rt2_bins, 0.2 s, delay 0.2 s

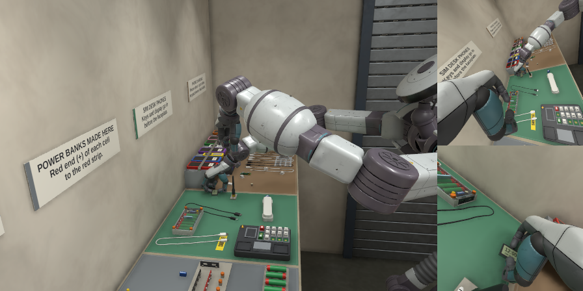R 971 -218 5, 5 0 -100, 99 14 5, 13, tips 24 33 134, 26 79 136, 9 54 93. L 799 248 383, 0 0 -100, -50 87 0, 10, tips 24 -37 133, 26 -80 136, 9 -55 93. Base. Camera 599 1330 773, 20 -93 -31, -98 -20 -4

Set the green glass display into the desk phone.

0 128 128 128 128 128 128 255 128 129 128 128 127 128 128 128 127 128 128 128 128 128 128 234 128 128 128 128 128 128 128 128 128 128 128 128
